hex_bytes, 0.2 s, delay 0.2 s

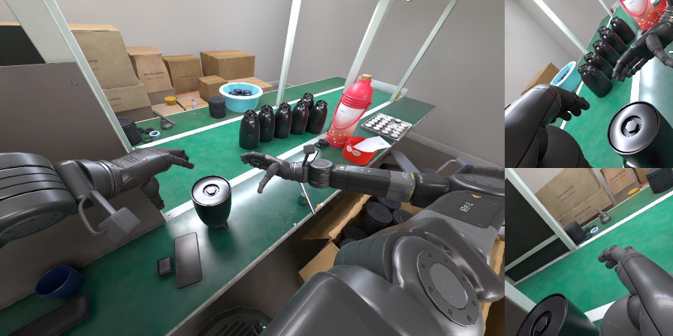R 10 388 387, -89 31 -33, -35 0 94, 96, tips 15 -32 110, 21 126 110, 4 127 112, -13 127 108, -29 120 89. L -160 300 257, 10 93 35, -40 36 -85, 95, tips 15 8 124, 21 -102 125, 4 -102 126, -13 -102 121, -28 -101 104. Camera 600, 4 68 73, 100 -6 0

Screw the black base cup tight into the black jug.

done
